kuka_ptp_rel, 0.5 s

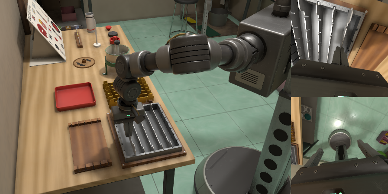R joints 161 8 -124 112 -39 57 -160, 380 -72 333, 0 0 -100, 0 -100 0, 110. L joints 18 115 -44 113 -57 14 72, 268 637 54, 3 -2 -100, 52 86 0, 1. Torso joints 598. Camera -356 1223 826, 55 -60 -58, -73 -68 0

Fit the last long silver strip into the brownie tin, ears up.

L: PTP_REL {A1 -2.52, A2 -1.96, A3 2.00, A4 -0.39, A5 -1.45, A6 -2.04, A7 0.66}
L: GRIP(0.4)
